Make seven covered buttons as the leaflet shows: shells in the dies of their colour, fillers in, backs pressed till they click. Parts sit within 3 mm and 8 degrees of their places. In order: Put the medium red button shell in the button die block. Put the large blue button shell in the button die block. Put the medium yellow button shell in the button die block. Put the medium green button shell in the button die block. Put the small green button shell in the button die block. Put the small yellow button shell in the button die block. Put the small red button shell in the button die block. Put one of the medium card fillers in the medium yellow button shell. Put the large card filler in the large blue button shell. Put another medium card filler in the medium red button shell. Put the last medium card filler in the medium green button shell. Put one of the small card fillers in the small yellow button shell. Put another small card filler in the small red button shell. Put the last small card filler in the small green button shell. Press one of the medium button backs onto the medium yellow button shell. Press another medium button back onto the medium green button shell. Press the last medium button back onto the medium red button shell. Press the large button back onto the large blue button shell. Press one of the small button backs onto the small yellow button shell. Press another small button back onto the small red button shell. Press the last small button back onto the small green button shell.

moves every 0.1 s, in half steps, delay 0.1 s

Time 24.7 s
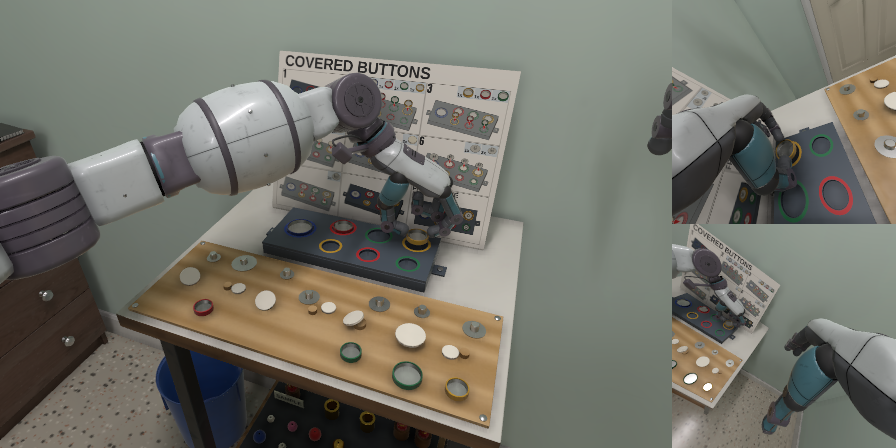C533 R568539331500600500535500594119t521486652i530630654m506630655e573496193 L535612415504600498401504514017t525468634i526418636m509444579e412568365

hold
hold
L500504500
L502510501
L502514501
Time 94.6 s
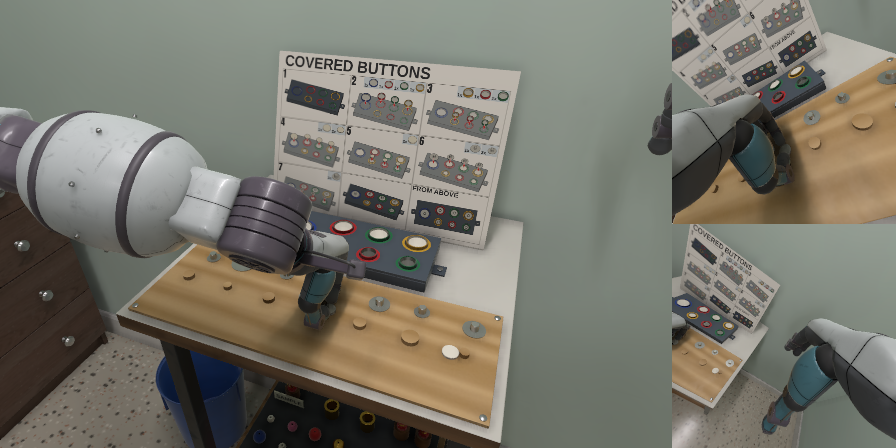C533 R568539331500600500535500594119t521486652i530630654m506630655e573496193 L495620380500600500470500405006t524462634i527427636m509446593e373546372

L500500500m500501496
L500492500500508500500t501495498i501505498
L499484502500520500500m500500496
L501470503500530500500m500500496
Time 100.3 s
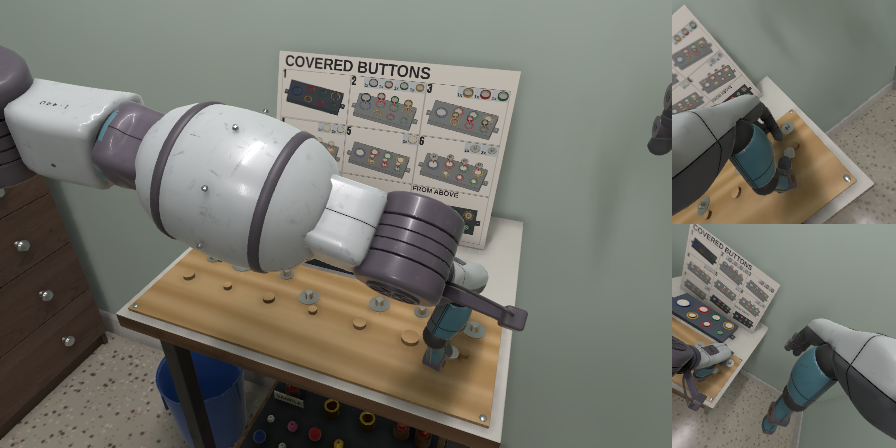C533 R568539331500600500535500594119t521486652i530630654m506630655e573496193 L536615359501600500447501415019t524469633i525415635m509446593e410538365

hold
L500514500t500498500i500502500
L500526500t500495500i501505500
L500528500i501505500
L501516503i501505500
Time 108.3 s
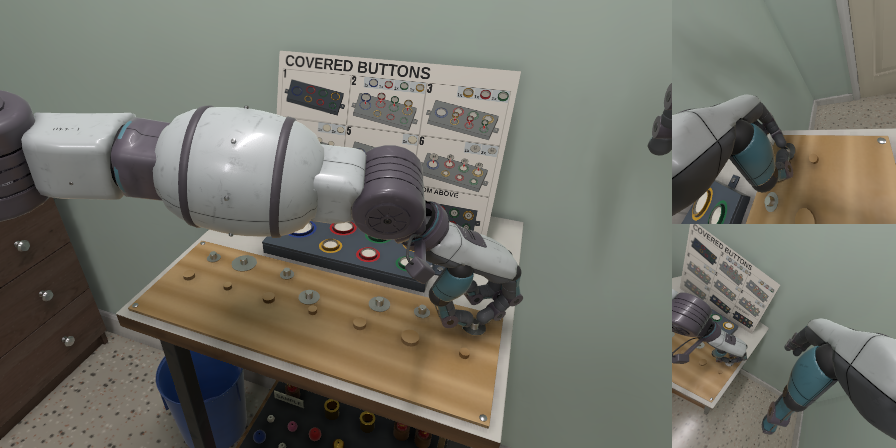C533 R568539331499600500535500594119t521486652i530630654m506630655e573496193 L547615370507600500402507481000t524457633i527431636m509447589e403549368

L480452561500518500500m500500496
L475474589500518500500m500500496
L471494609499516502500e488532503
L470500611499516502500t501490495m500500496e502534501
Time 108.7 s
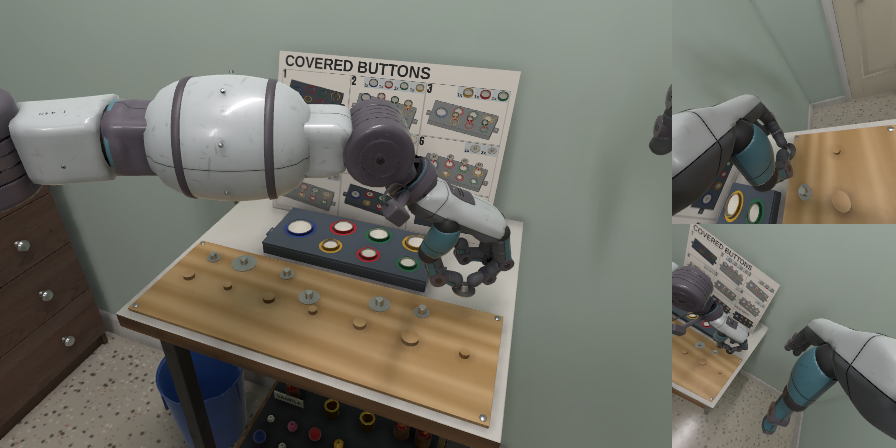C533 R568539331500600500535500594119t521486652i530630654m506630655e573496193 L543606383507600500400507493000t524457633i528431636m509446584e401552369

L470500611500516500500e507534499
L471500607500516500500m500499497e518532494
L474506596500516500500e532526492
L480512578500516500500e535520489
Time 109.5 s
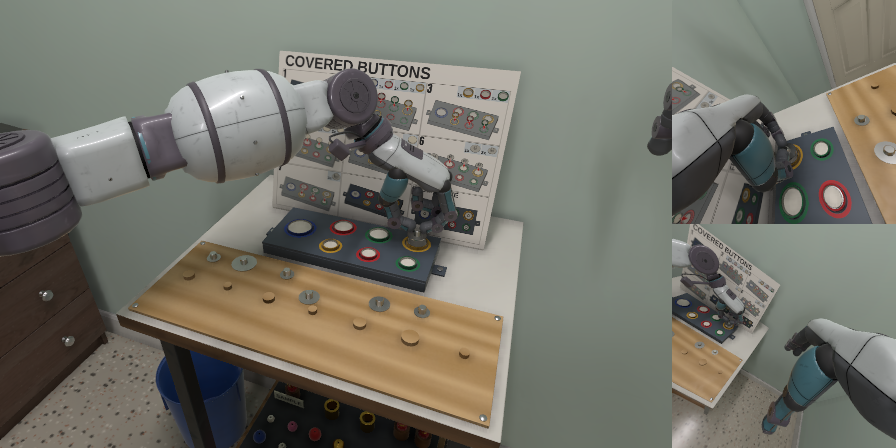C533 R568539331500600500535500594119t521486652i530630654m506630655e573496193 L535610415507600497401507514000t524457633i528431636m509444579e410562367

L500504500502500501500
hold
hold
hold
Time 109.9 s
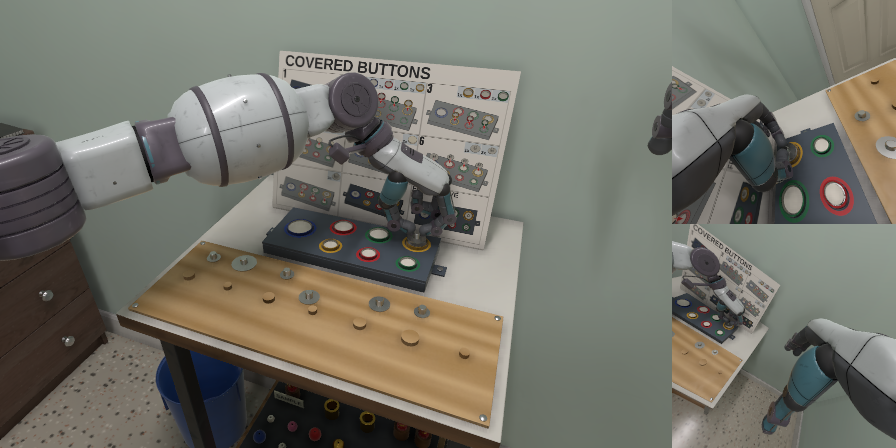C533 R568539331500600500535500594119t521486652i530630654m506630655e573496193 L535611416506600498401507514000t524457633i528431636m509444579e410562367

L502504501
L504508502
L504510502
L502510501
hold
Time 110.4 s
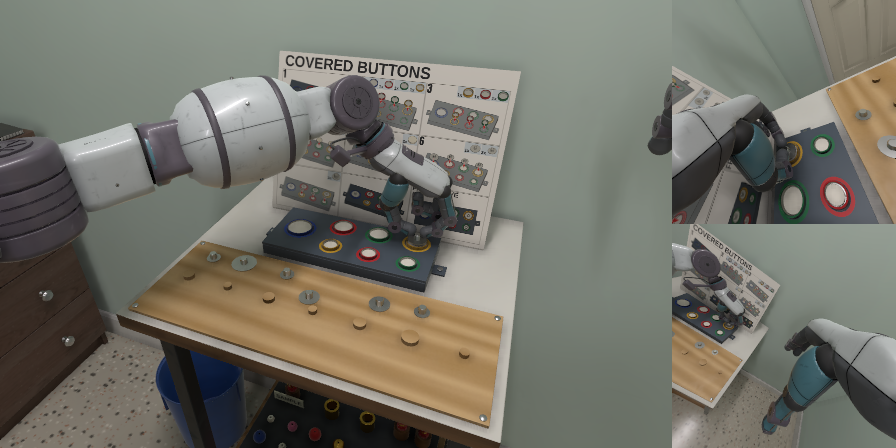C533 R568539331500600500535500594119t521486652i530630654m506630655e573496193 L535613416506600498401507514000t524457633i528431636m509444579e411563366

L500504500
L500502500
hold
hold
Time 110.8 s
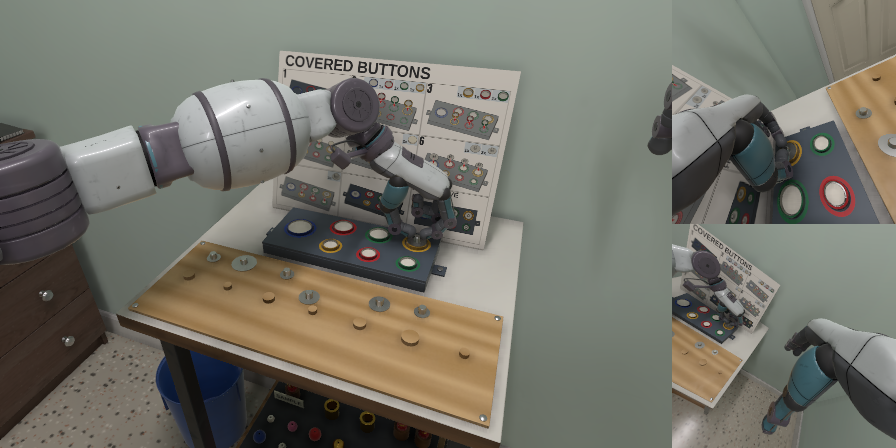C533 R568539331500600500535500594119t521486652i530630654m506630655e573496193 L535613416506600498401507514000t524457633i528431636m509444579e411563366

hold
L500510500t502488494i502512493
L499518502t503482491i503517489
L499526502t503481490i503518488
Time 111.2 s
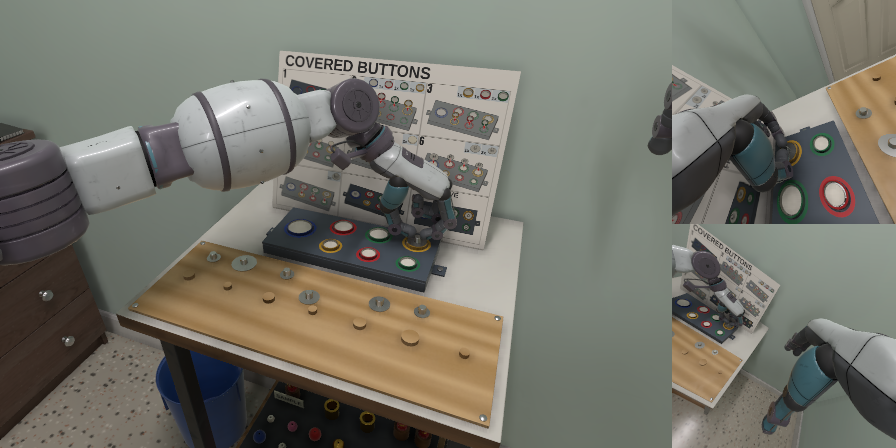C533 R568539331500600500535500594119t521486652i530630654m506630655e573496193 L535613416507600498401507514000t524457633i529431636m509444579e411563366

L499534502
L499538502t503481490i504518489
L501540503
L501540503
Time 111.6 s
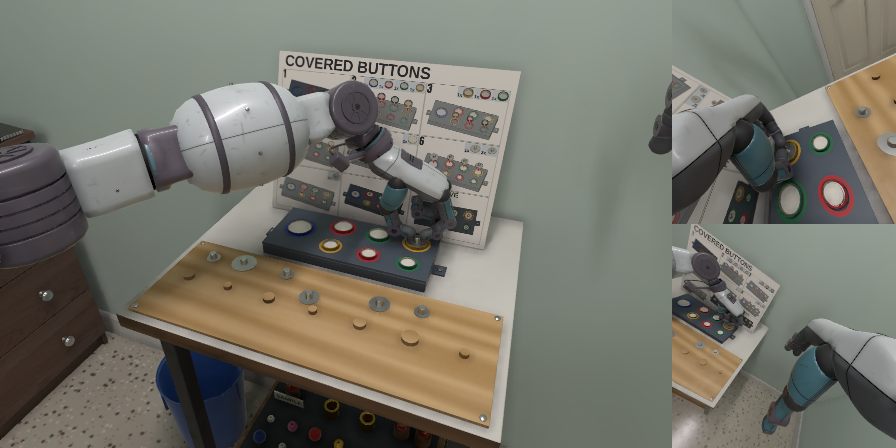C533 R568538331500600500535500594119t521486652i530630654m506630655e573496193 L535614416507600498401507514000t524457632i527431635m509444579e411564366

hold
hold
L501520503t502486494i503514493
L501502503t501495498i501505498
L500500500500498500500t499501500i499500500e491492505
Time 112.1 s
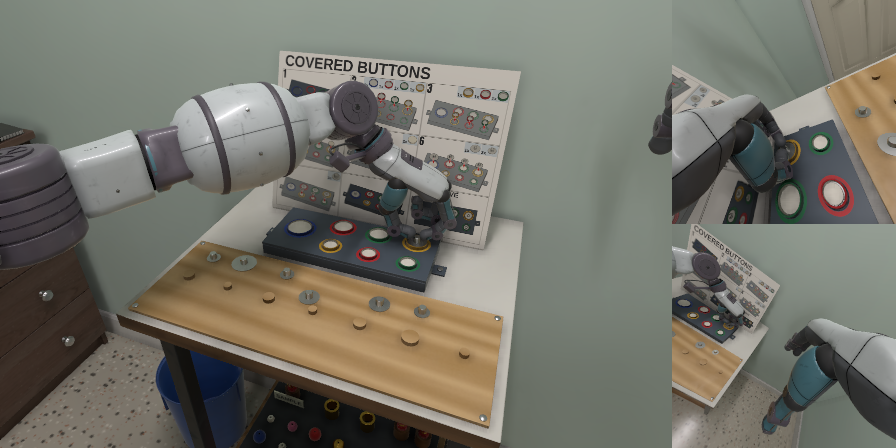C533 R568539331500600500535500594119t521486652i530630654m506630655e573496193 L535614416507600498401507514000t525457632i530431635m509444579e411564366

L500496500500494500500e483490504
L496486498500490500500t500501500i499498500e484486506
L492476492500488500500t500502500e472482510
L481470472501486498500t500505500i499492500m500501506e440476518
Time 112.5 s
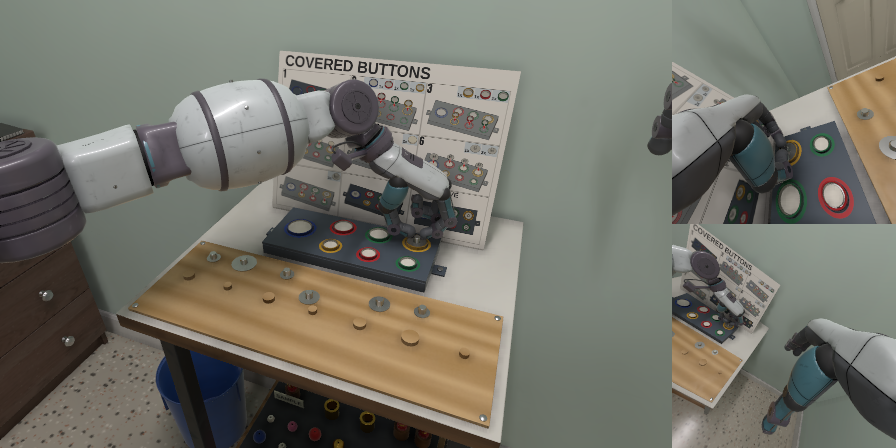C533 R568539331500600500535500594119t521486652i530630654m506630655e573496193 L535612416506600498401506509000t524458632i527430635m509444579e407561367

L466478446500484500500t500507501i498491500m500502509e410474522
L452486425500482500500t500505501m500502509e397470523
L445496411500482500500t500502501m500500507e394468518
L442498406498482499500i500499500m500499505e401464512
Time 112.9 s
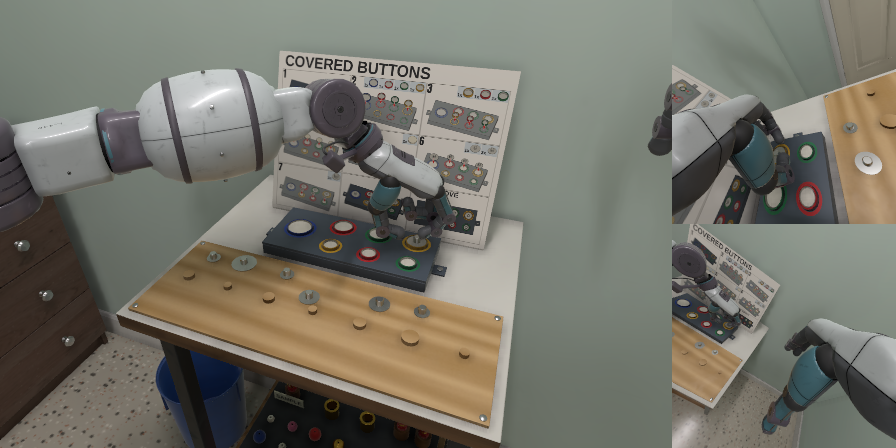C533 R568539331499600500535500594119t521486652i530630654m506630655e573496193 L527609404506600500400506497010t524464633i526421635m509447588e388555372

L444504407498482499500e414464507
L454514419498482499500e436470503
L464524437498482499500
L480532461497486501500
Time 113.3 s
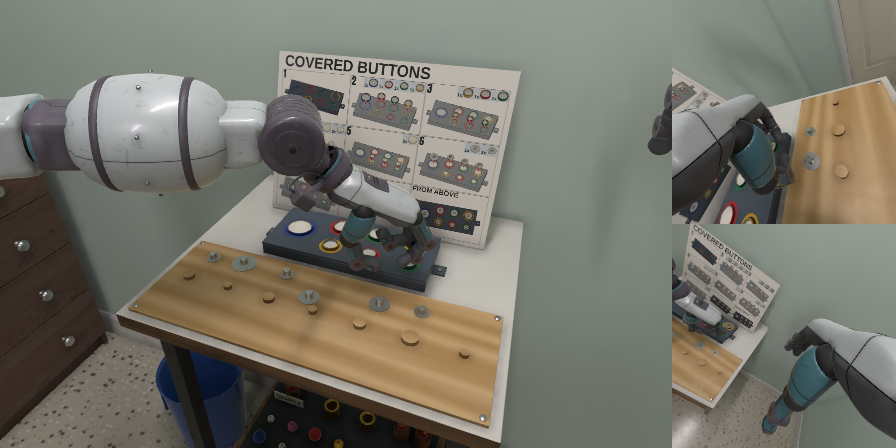C533 R568539331499600500535500594119t521486652i530630654m506630655e573496193 L517610387507600501402507484010t524464634i526421635m509446592e373549373

L493530482497490501500m500500501
L500522496
L500514500
hold
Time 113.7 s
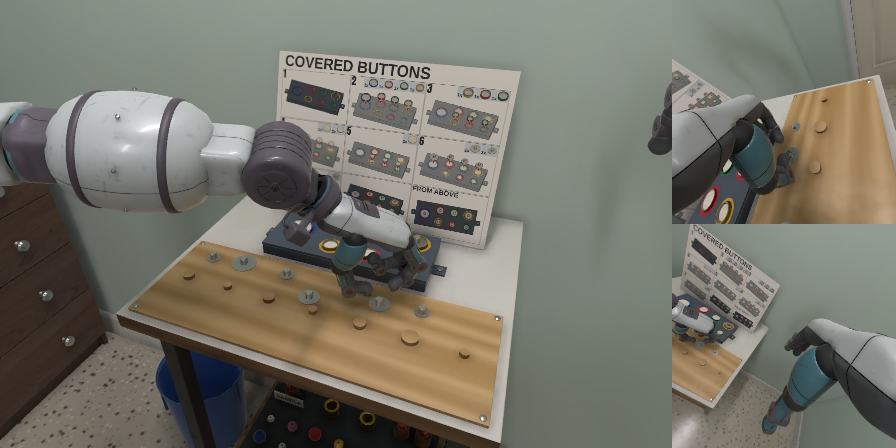C533 R568539331499600500535500594119t521486652i530630654m506630655e573496193 L515615383507600501403507478010t524464634i526421635m509446593e372550373

hold
hold
hold
L499510502t500496500i500503500
L499518502t500495500i500505500
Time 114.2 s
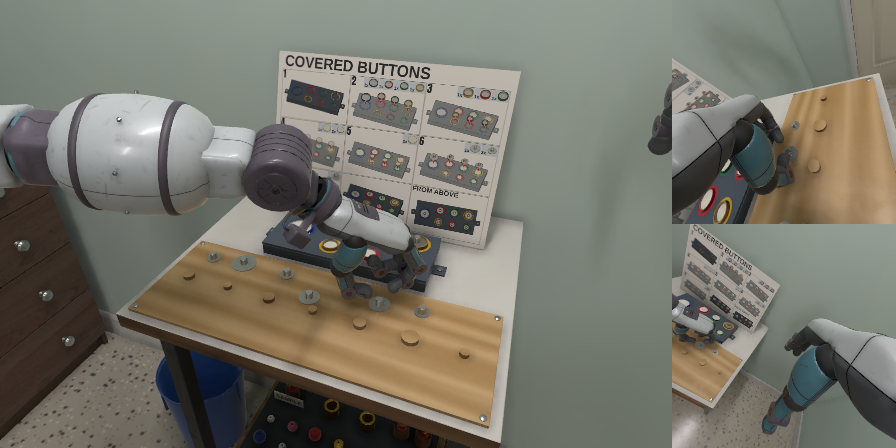C533 R568539331500600500535500594119t521486652i530630654m506630655e573496193 L515616383507600500403507478010t524464634i526421635m509446593e372550373

L500518500
L500510500t500497500i500505500
L500506500t500498500i500505500
Lt500497500i500505500
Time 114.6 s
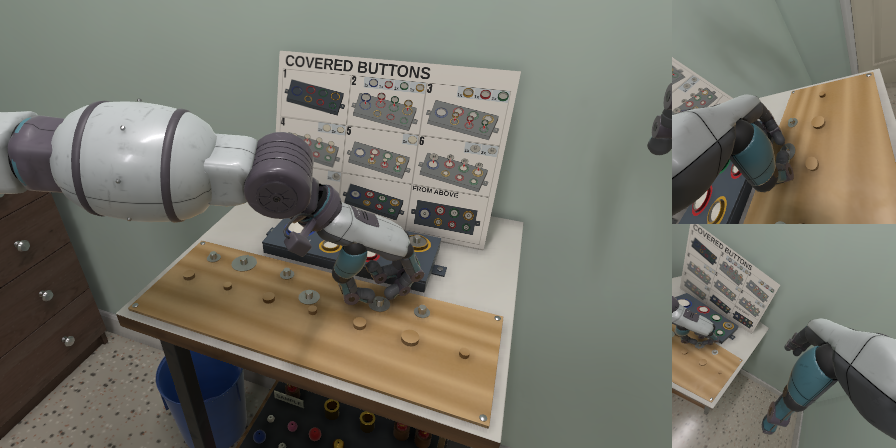C533 R568539331500600500535500594119t521486652i530630654m506630655e573496193 L515619383507600500403506478002t524459634i527427636m509446593e372552373

Lt500496500i500505500
Lt500496500i500505500
Lt500496500i500505500
Lt501497498i501503498m500500499
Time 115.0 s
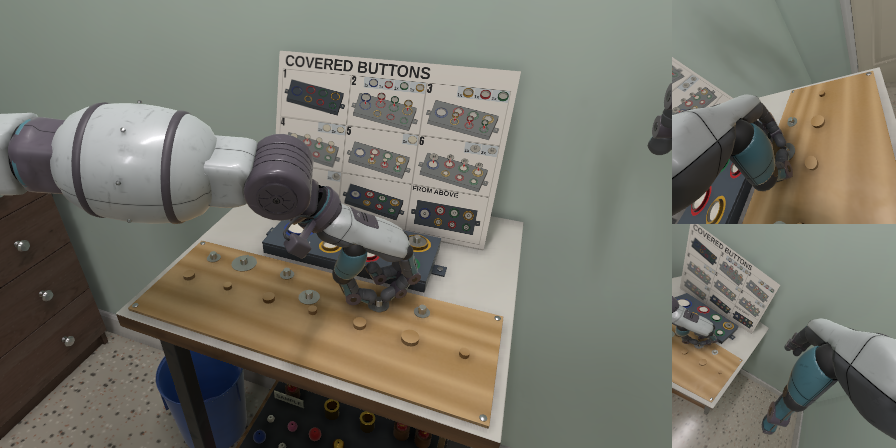C533 R568539331500600500535500594119t521486652i530630654m506630655e573496193 L515619383507600500403507478000t524456634i527431636m509446593e372552373

L500500500t501493495i501506495m500501496
L500490500500504500500t502490493i502509493e498486499
L499476502500508500500t502490494m500500496e498484499
L499454508500512500500t502489495i502510495m500500496
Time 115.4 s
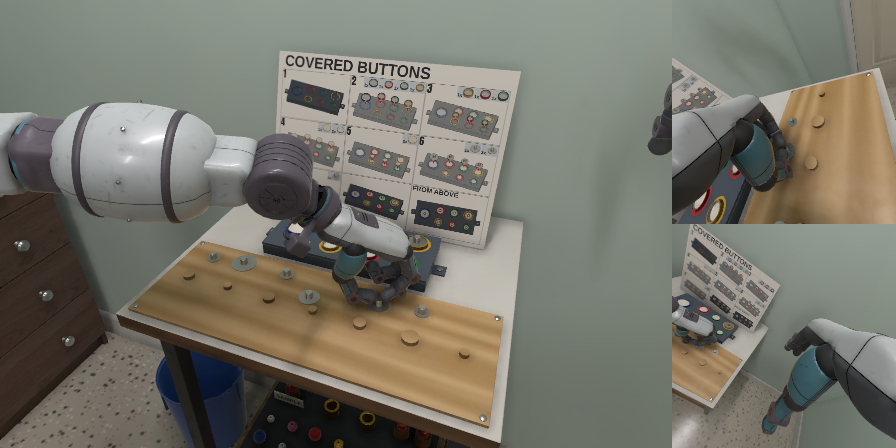C533 R568539331500600500535500594119t521486652i530630654m506630655e573496193 L515618383507600500402507480000t524456633i527431636m509446589e372550373

L497444516500514500500m500500496
L500448546500516500500m500500496
L505466574500516500500
L508486593500518500500m500500496e532524501
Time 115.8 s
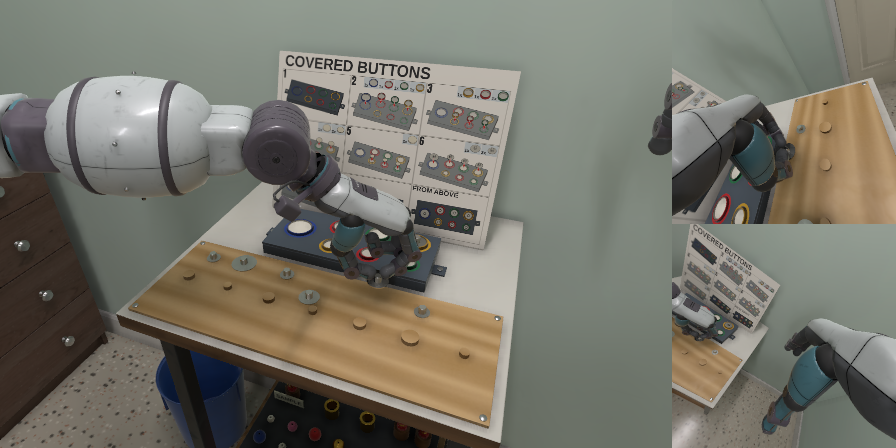C533 R568539331500600500535500594119t521486652i530630654m506630655e573496193 L515607389507600500401507490000t524456634i527431636m509446584e373551373

L511498596500518500500e544526499
L510500598500516500500m500500496e551528498
L512502594500516500500e565528495
L510506585502516501500m500499498
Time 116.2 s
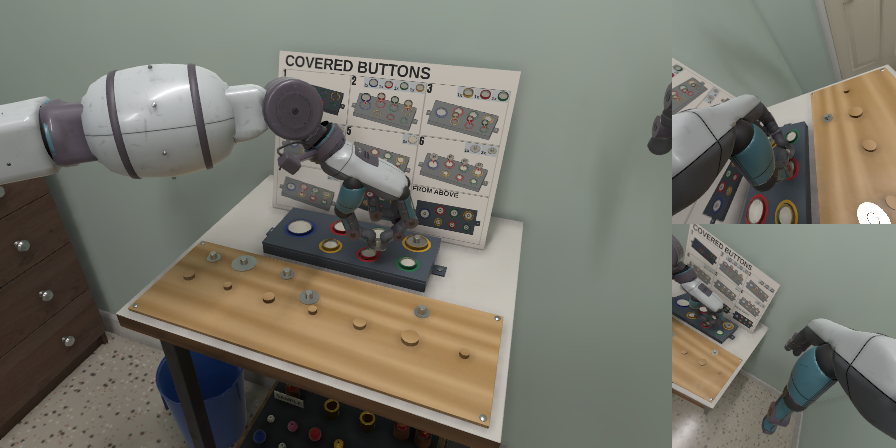C533 R568539331500600500535500594119t521486652i530630654m506630655e573496193 L517606409507600498400507502000t524456634i527431636m509446580e384556372

L510514567502516501500
L507520544502514501500
L505522524502510501500
L502514510
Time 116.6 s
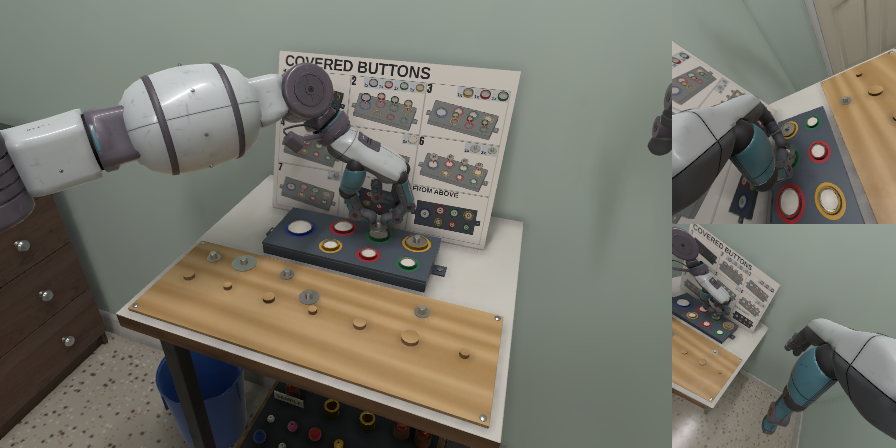C533 R568539331500600500535500594119t521486652i530630654m506630655e573496193 L519609421507600497401507513000t524456634i527431636m509445579e395561370

L500508504
hold
L500502500
L500502500
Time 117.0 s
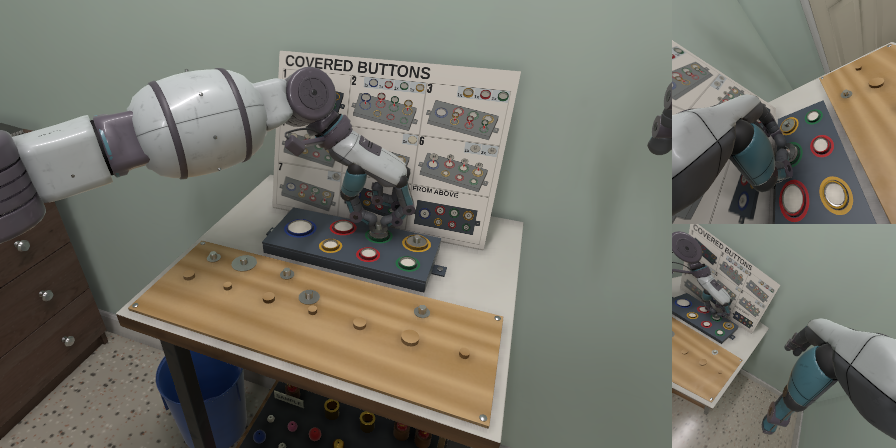C533 R568539331500600500535500594119t521486652i530630654m506630655e573496193 L519611422506600498401506514000t524456634i527431636m509445579e396561370

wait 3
L502504501
L502506501
L502510501
L500508500
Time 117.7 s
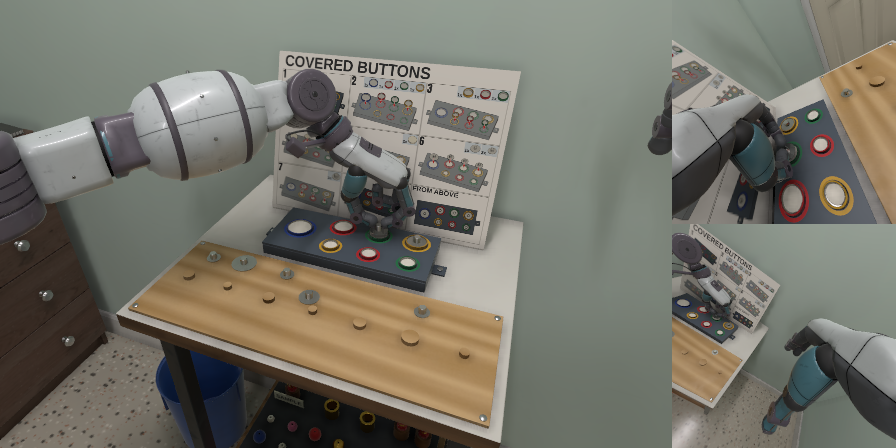C533 R568539331500600500535500594119t521486652i530630654m506630655e573496193 L519612422506600498401506514000t524456634i527431636m509445579e396562370

L500508500
L500504500
hold
hold
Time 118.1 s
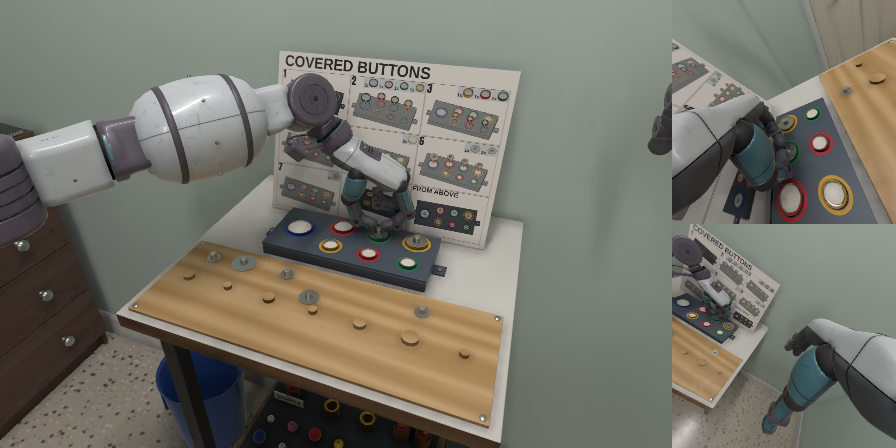C533 R568539331500600500535500594119t521486652i530630654m506630655e573496193 L519613422506600498401506514000t524456634i527431636m509445579e396563370

L500510500t501488494i502513493m500499500
L500520500t503482491i504518489
L500528500t503481490
L500536500i504519488e498512499
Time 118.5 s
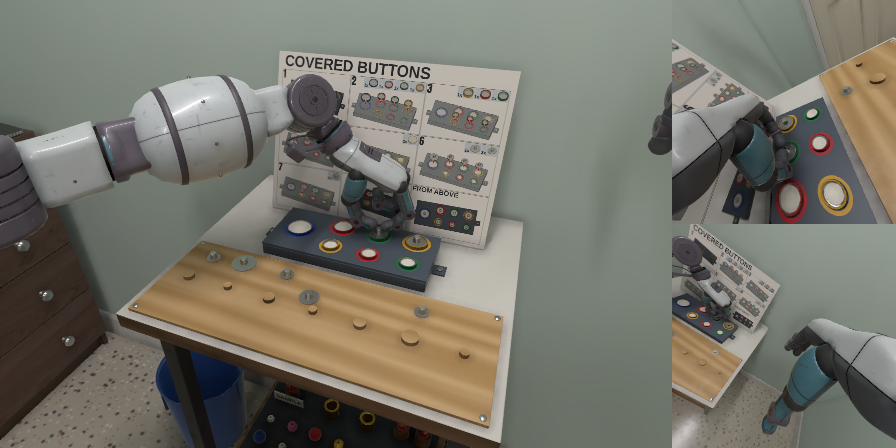C533 R568538331500600500535500594119t521486652i530630654m506630655e573496193 L519613422507600499401507514000t524456634i527431636m509444579e396564370

L500542500i504519489e498516499
L499546502e498516499
hold
hold
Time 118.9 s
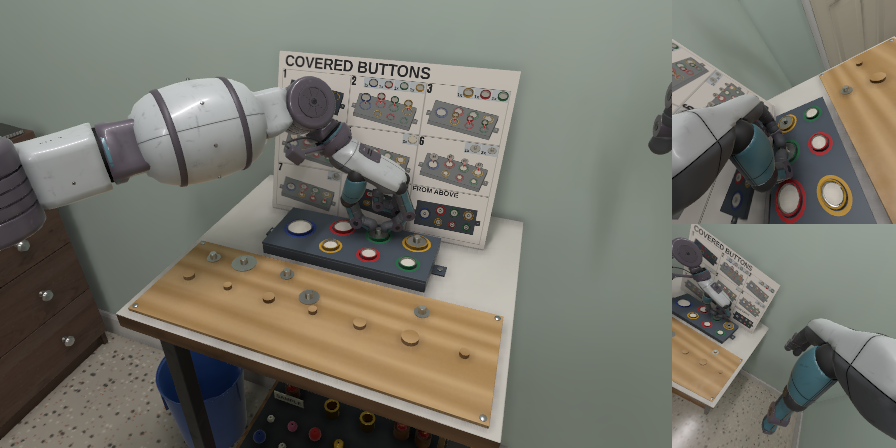C533 R568538330500600500535500594119t521486652i530630654m506630655e573496193 L519614422507600499401507514000t524457633i527431635m509444579e396563370

hold
L500520500t502485494i503514493
L500502500t501495498i501505498
L500500500500498500500t499501500i499500500
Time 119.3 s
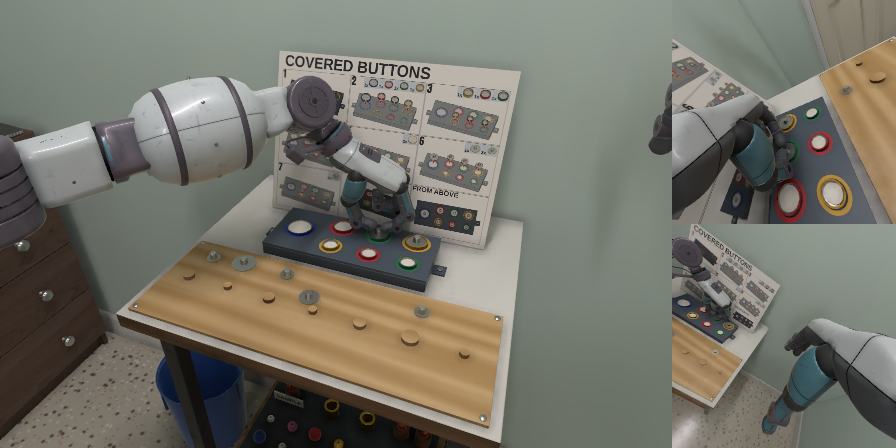C533 R568539331500600500535500594119t521486652i530630654m506630655e573496193 L519614422506600498401507514000t525456633i530431636m509444579e396563370

L498498499500496500500t499501499
L494486498500492500500t499502500i499499500
L492476494500490500500t500502500i499498500
L477474477501488498500t500504500i499495500m500500501e443474511
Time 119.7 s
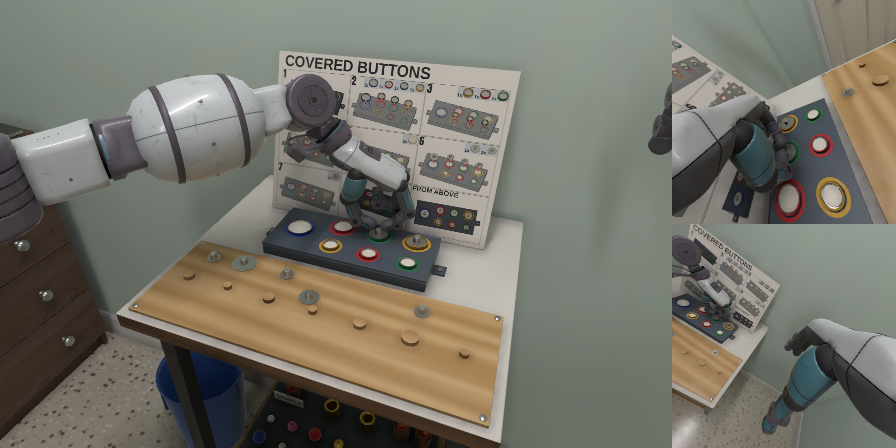C533 R568539331500600500535500594119t521486652i530630654m506630655e573496193 L518611422506600499401506509001t524458633i527430636m509444579e393561371

L462480457500486500500t501507500i499491499m500501506
L443486439500484500500i499492500m500500507
L436494427498484499500t500503501m500500507
L431498423498486499500t500500501m500500507e389474500
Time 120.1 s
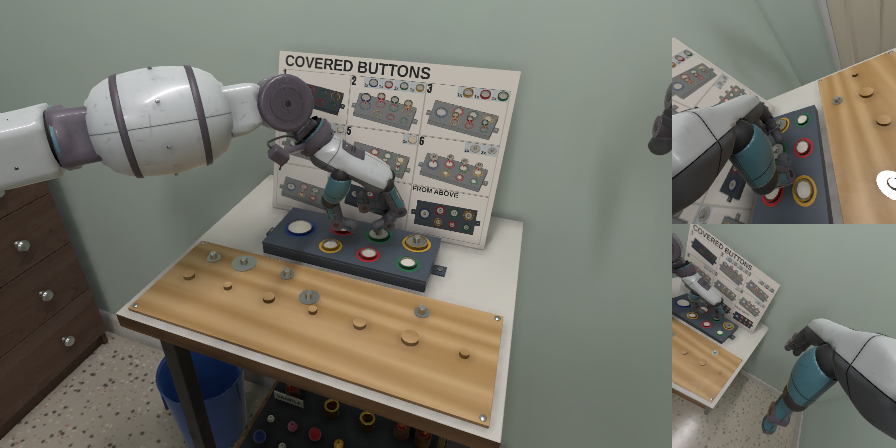C533 R568539331499600500535500594119t521486652i530630654m506630655e573496193 L508609410507600500400507498011t524464633i526421635m509445586e373556373

L431500423500486500500m500501506e398468495
L433500422500486500500t500499500m499501505e402472491
L435502424498484499500e411478488
L443516434497484501500m500500501e433482489
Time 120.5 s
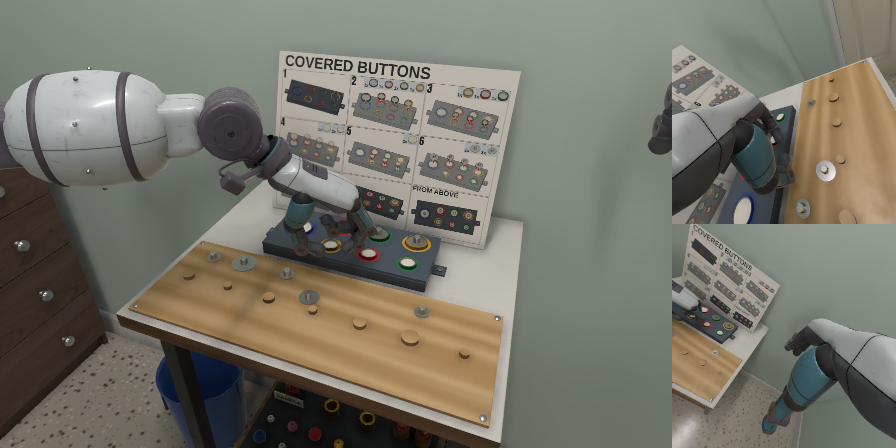C533 R568539331499600500535500594119t521486652i530630654m506630655e573496193 L495609395507600501401507487010t524463634i526421635m508446592e353551371

L456526451497486501500
L476532470497488501500
L490530487497492501500
L500520496
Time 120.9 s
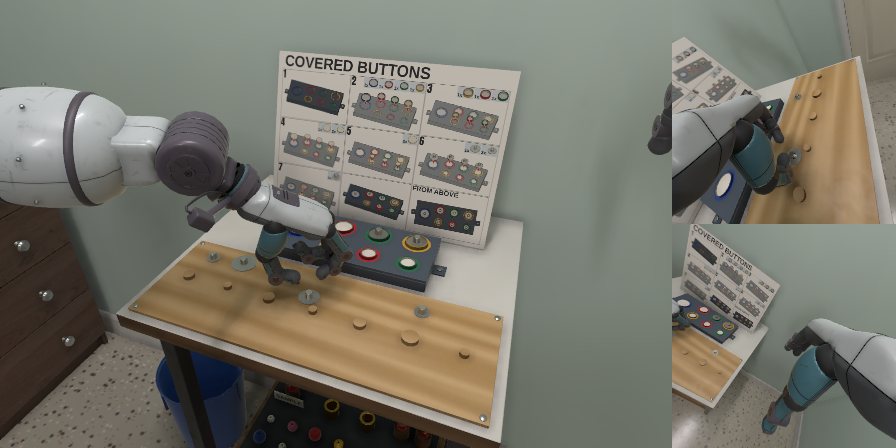C533 R568539331499600500535500594119t521486652i530630654m506630655e573496193 L488614387507600501403507478010t524463633i526421635m509446593e346550370

L500512500500498500500
L500506500
hold
hold
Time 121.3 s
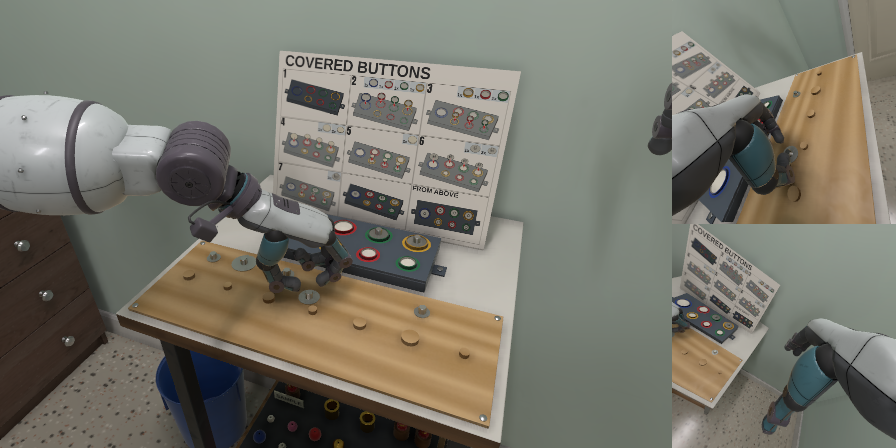C533 R568539331500600500535500594119t521486652i530630654m506630655e573496193 L488616387507600501403507477010t524463633i526421635m509446593e346551370

hold
L500508500t500497500i500504500
L500516500t500495500i501505500
L500518500i501505500
L499512502t500497500i501505500
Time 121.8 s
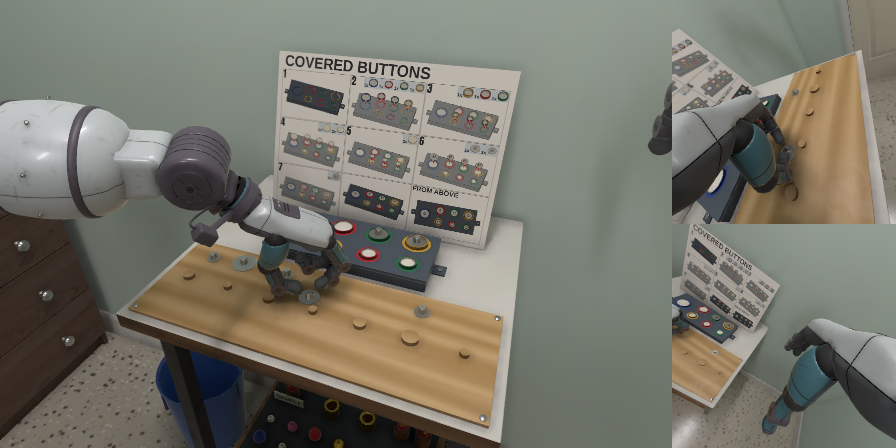C533 R568539331500600500535500594119t521486652i530630654m506630655e573496193 L488618387507600501403507477004t524459634i527425636m509446593e346552370

Lt500497500i500505500
L500504500i500505500
Lt500496500i501505500
Lt500496500i501505500
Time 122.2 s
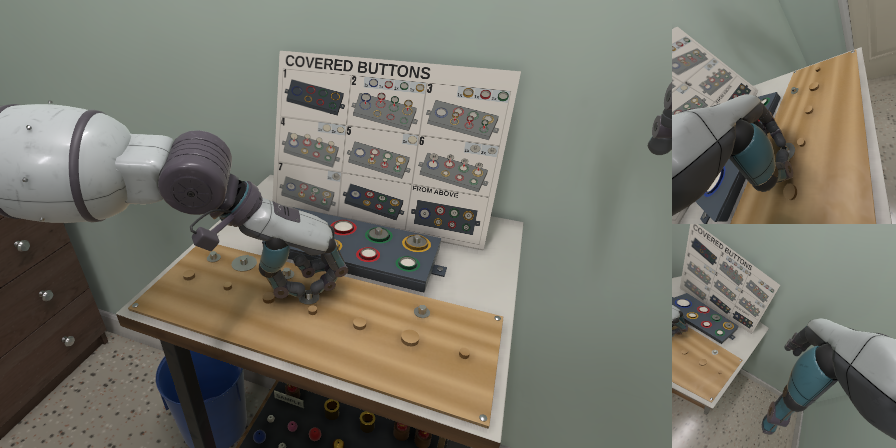C533 R568539331500600500535500594119t521486652i530630654m506630655e573496193 L488619387507600501403507477000t524457634i527431636m509446593e346553370

Lt500500499i500501499
Lt500496497i500504497m500500499
L500500500t501493495i501507495m500501496
L498486499500504500500t501490495i502509495e498488499
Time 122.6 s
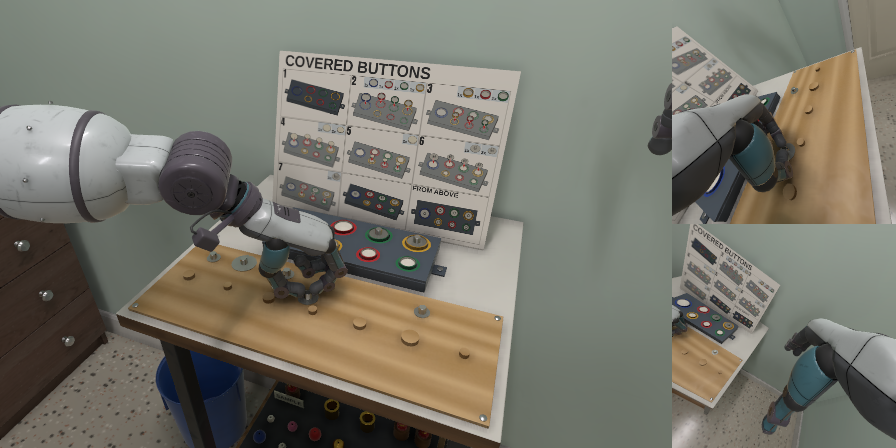C533 R568539331500600500535500594119t521486652i530630654m506630655e573496193 L488619387507600501403507477000t524457633i527431636m509446591e346553370

L499472502500508500500m500500496e498484499
L501450509500514500500t501489495i502510495m500500496e504478500
L506440522500516500500m500500496
L517448553500516500500m500500496
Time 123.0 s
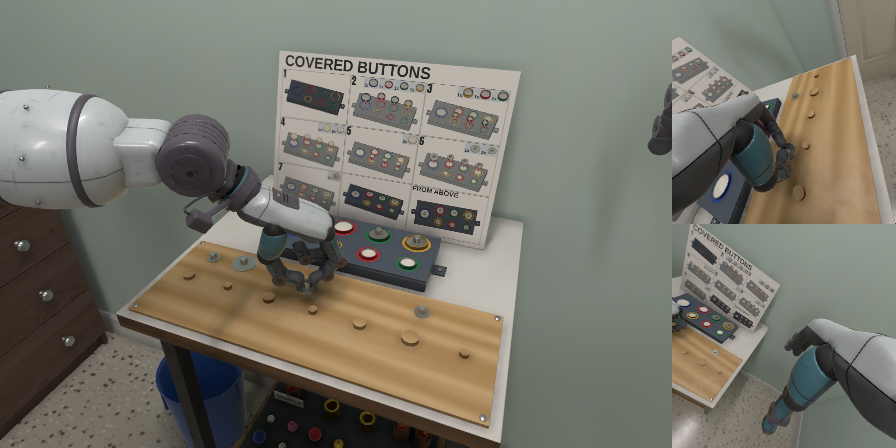C533 R568539331500600500535500594119t521486652i530630654m506630655e573496193 L489610389507600501401507486000t524457634i527431636m509446586e347549370

L527474579499516502500
L535492596499518502500m500500496e564526512
L537498601500518500500e578526511
L537500601500516500500e581526509
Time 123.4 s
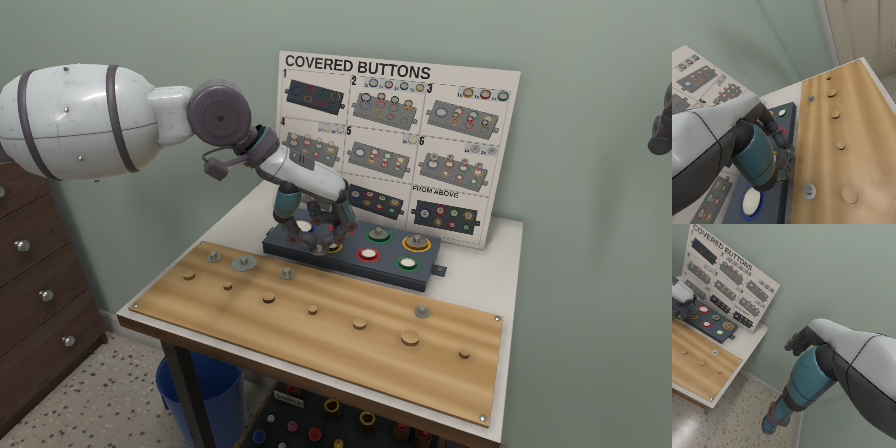C533 R568539331500600500535500594119t521486652i530630654m506630655e573496193 L495607407506600499400506498000t524457634i527431636m509446581e359554372

L537498596501516498500m500499498e591522506
L534508584502516501500
L529512574503516499500
L519520547502512501500m500499499
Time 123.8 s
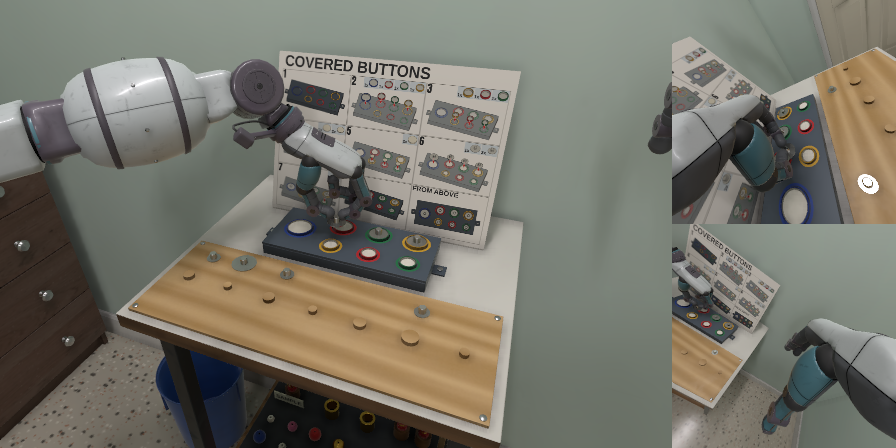C533 R568539331500600500535500594119t521486652i530630654m506630655e573496193 L502607424507600497401507510000t524456634i527431636m509445580e378559373

L511522526502508501500
L504514511
L501508503503502499500
L500504500
